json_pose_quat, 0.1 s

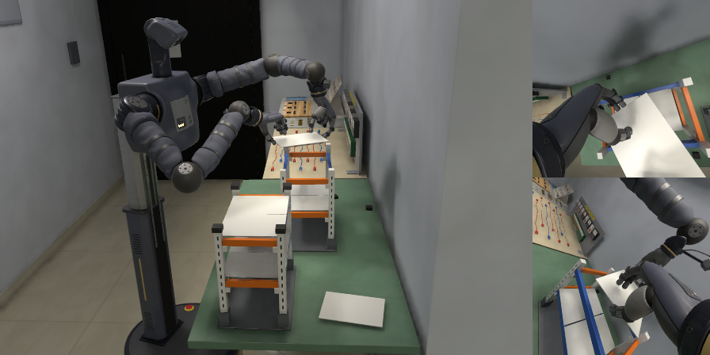R 467 82 406, 28 37 -89, 32 84 45, 41, tips 16 19 124, 24 74 125, 6 74 125, -10 40 66, -21 39 60. L 596 163 408, -35 -31 -88, -71 -53 47, 41, tips 15 -19 124, 23 -75 125, 6 -75 125, -10 -40 66, -21 -39 60. Base. Camera 1076 -1516 903, -36 86 -36, 93 37 -4
{"right": {"position": [0.467, 0.082, 0.406], "rotation": [0.103, 0.189, 0.953, 0.215], "gripper": 0.041, "thumb": [0.016, 0.019, 0.124], "index": [0.024, 0.074, 0.125], "middle": [0.006, 0.074, 0.125], "ring": [-0.010, 0.040, 0.066], "little": [-0.021, 0.039, 0.060]}, "left": {"position": [0.596, 0.163, 0.408], "rotation": [0.223, 0.869, -0.433, -0.089], "gripper": 0.041, "thumb": [0.015, -0.019, 0.124], "index": [0.023, -0.075, 0.125], "middle": [0.006, -0.075, 0.125], "ring": [-0.010, -0.040, 0.066], "little": [-0.021, -0.039, 0.060]}, "base": [0.000, 0.000, 0.000]}

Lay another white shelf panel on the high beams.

{"right": {"position": [0.478, 0.081, 0.399], "rotation": [0.116, 0.226, 0.944, 0.212], "gripper": 0.025, "thumb": [0.012, 0.029, 0.123], "ring": [-0.010, 0.040, 0.065]}, "left": {"position": [0.609, 0.148, 0.400], "rotation": [0.222, 0.848, -0.470, -0.100], "gripper": 0.026, "index": [0.023, -0.069, 0.125], "middle": [0.006, -0.069, 0.124]}}
